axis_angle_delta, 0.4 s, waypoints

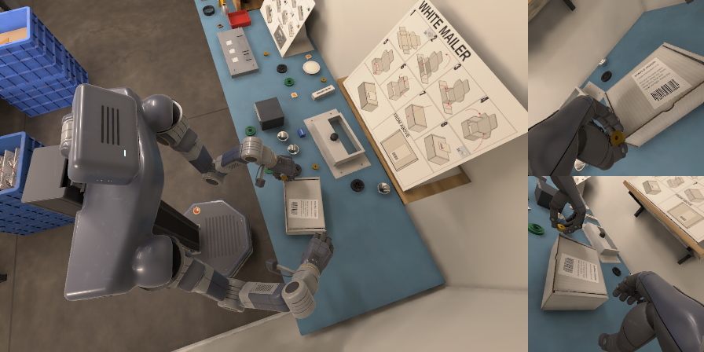R 497 -212 959, 17 16 -97, 61 76 23, 62, tips 15 8 125, 21 85 126, 4 85 125, -12 86 121, -28 88 109. L 451 72 911, 0 0 -100, -99 17 0, 17, tips 15 -30 124, 21 -61 126, 4 -63 125, -13 -57 122, -27 -58 109. Base. Camera 341 -281 1824, 3 38 -93, 99 -14 -2

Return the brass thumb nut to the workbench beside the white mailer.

right position: 0.0 0.0 0.0; rotation: -0.55 0.27 0.79 0.3; gripper: 6.2; thumb: 0.0 0.0 0.0; index: 0.0 0.0 0.0; middle: 0.0 0.0 0.0; ring: 0.0 0.0 0.0; little: 0.0 0.0 0.0
left position: -5.6 -5.5 -3.6; rotation: -0.76 0.49 -0.44 0.2; gripper: 0.2; thumb: 0.1 -1.1 -0.3; index: -0.1 0.7 -0.2; middle: 0.0 0.5 -0.2; little: 0.0 0.1 0.0
base: 0.0 0.0 0.0
